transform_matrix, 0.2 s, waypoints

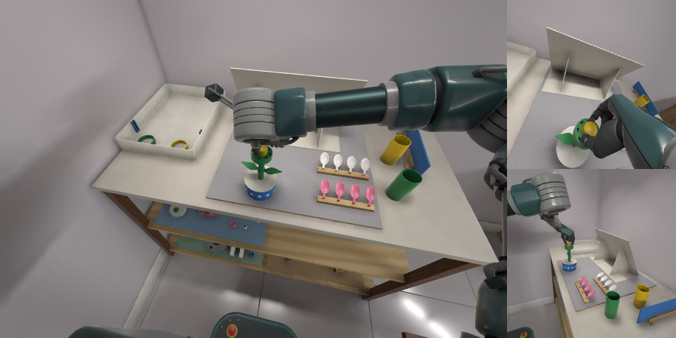R 503 73 201, 11 19 -98, 92 -40 2, 11, tips 16 29 124, 15 65 125, 7 45 63, -10 43 56, -22 42 51. Base. Camera 125 13 580, 62 13 -78, 21 -98 0
matrix: 0.385 0.917 0.109 0.503 0.896 -0.399 0.193 0.073 0.220 0.024 -0.975 0.201; gripper: 0.011; thumb: 0.016 0.029 0.124; index: 0.015 0.065 0.125; middle: 0.007 0.045 0.063; ring: -0.010 0.043 0.056; little: -0.022 0.042 0.051
base: 0.000 0.000 0.000

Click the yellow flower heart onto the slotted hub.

matrix: 0.388 0.916 0.099 0.503 0.897 -0.400 0.188 0.073 0.212 0.016 -0.977 0.196; gripper: 0.000; thumb: 0.018 0.051 0.116; index: 0.019 0.042 0.116; ring: -0.010 0.042 0.056
